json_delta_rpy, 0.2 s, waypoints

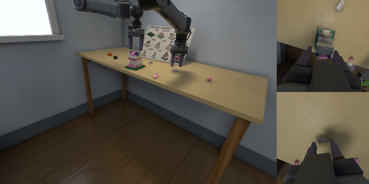R 335 -276 789, 0 -1 -100, 75 -66 0, 46. L 200 -30 871, 0 0 -100, 16 -99 0, 72. Base. Camera -490 -669 1026, 67 58 -46, 67 -74 5

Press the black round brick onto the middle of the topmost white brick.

{"right": {"position": {"x": 0.2, "y": 0.7, "z": -0.1}}, "left": {"position": {"x": 6.7, "y": 42.4, "z": 13.0}, "rotation": {"roll": 0.0, "pitch": 0.0, "yaw": -3.5}, "grip": 0.49}, "base": {"forward": 0.1, "left": -0.1, "turn_left": 0.0}}
